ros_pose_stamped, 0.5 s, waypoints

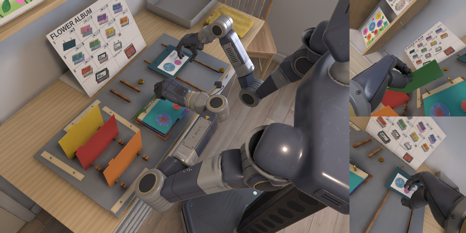R 521 -242 132, 0 1 -100, 100 -1 0, 30, tips 15 24 124, 24 69 126, 6 69 126, -10 40 66, -21 40 59. L 473 38 203, 61 0 -79, -79 1 -61, 0, tips 15 -41 124, 24 -51 126, 6 -51 125, -10 -43 56, -22 -42 51. Base. Camera 161 547 941, 24 -51 -83, -85 -53 7
right_pose: {position: {x: 0.5214, y: -0.2424, z: 0.1317}, orientation: {x: -0.710, y: -0.705, z: -0.003, w: 0.002}}
right_gripper: {position: 0.0298}
right_thumb: {thumb_x: 0.0151, thumb_y: 0.0242, thumb_z: 0.1243}
right_index: {index_x: 0.0240, index_y: 0.0689, index_z: 0.1256}
right_middle: {middle_x: 0.0061, middle_y: 0.0690, middle_z: 0.1257}
right_ring: {ring_x: -0.0095, ring_y: 0.0400, ring_z: 0.0660}
right_little: {little_x: -0.0210, little_y: 0.0395, little_z: 0.0594}
left_pose: {position: {x: 0.4729, y: 0.0385, z: 0.2035}, orientation: {x: -0.667, y: 0.672, z: -0.227, w: 0.226}}
left_gripper: {position: 0.0000}
left_thumb: {thumb_x: 0.0150, thumb_y: -0.0408, thumb_z: 0.1238}
left_index: {index_x: 0.0238, index_y: -0.0509, index_z: 0.1256}
left_middle: {middle_x: 0.0056, middle_y: -0.0514, middle_z: 0.1251}
left_ring: {ring_x: -0.0104, ring_y: -0.0428, ring_z: 0.0561}
left_little: {little_x: -0.0219, little_y: -0.0418, little_z: 0.0512}
base: {forward: 0.0000, left: 0.0000, turn_left: 0.000}

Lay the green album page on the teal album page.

right_pose: {position: {x: 0.5201, y: -0.2626, z: 0.1288}, orientation: {x: -0.710, y: -0.704, z: -0.002, w: 0.001}}
right_gripper: {position: 0.0297}
right_thumb: {thumb_x: 0.0153, thumb_y: 0.0246, thumb_z: 0.1242}
right_index: {index_x: 0.0240, index_y: 0.0690, index_z: 0.1256}
right_ring: {ring_x: -0.0096, ring_y: 0.0404, ring_z: 0.0653}
right_little: {little_x: -0.0208, little_y: 0.0396, little_z: 0.0595}
left_pose: {position: {x: 0.4457, y: 0.0166, z: 0.1727}, orientation: {x: -0.611, y: 0.616, z: -0.351, w: 0.351}}
left_thumb: {thumb_x: 0.0203, thumb_y: -0.0774, thumb_z: 0.1026}
left_index: {index_x: 0.0176, index_y: -0.0298, index_z: 0.1146}
left_middle: {middle_x: 0.0046, middle_y: -0.0331, middle_z: 0.1133}
left_ring: {ring_x: -0.0107, ring_y: -0.0431, ring_z: 0.0560}
left_little: {little_x: -0.0213, little_y: -0.0414, little_z: 0.0514}
base: {forward: 0.0000, left: 0.0001, turn_left: 0.000}
